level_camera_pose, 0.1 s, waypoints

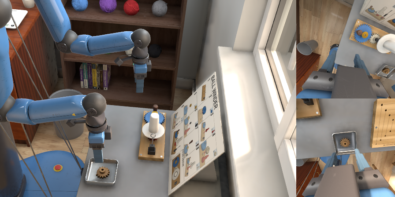R -114 999 859, 5 100 -1, 1 -1 -100, 58. L 16 968 1210, 1 100 0, 10 0 -99, 58. Base. Camera 1124, 4 65 76, 100 -6 0
R472750465505600499501499400058 L504742553501600500510500401058 B500500500

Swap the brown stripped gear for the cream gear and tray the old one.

R471742465506600499501499400058 L504742553500600500510500401058
